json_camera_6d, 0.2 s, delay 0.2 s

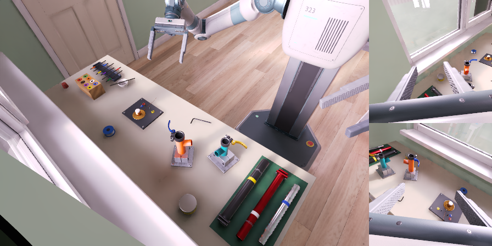R -82 -278 882, -16 99 -6, -98 -15 14, 128. L 304 -15 404, -87 44 23, -20 -74 65, 67. Camera 786, -8 -62 -78
{"right": {"position": [-0.082, -0.278, 0.882], "rotation": [-0.130, -0.077, -0.989, -0.979, -0.149, 0.140], "gripper": 0.128}, "left": {"position": [0.304, -0.015, 0.404], "rotation": [-0.452, -0.517, -0.727, -0.198, -0.736, 0.647], "gripper": 0.067}}

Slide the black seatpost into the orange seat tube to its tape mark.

{"right": {"position": [-0.082, -0.278, 0.883], "rotation": [-0.129, -0.077, -0.989, -0.979, -0.149, 0.139], "gripper": 0.128}, "left": {"position": [0.260, 0.050, 0.482], "rotation": [-0.556, -0.344, -0.756, -0.353, -0.726, 0.590], "gripper": 0.052}}
